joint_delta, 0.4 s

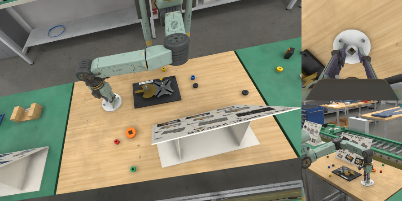R joints 1 101 91 93 79 89 114, 589 -402 29, 0 0 -100, -47 -88 0, 34. Torso joints 609. Base. Camera 1009 -138 674, -50 -6 -86, 13 98 -14

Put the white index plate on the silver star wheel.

R499511491498491511501466
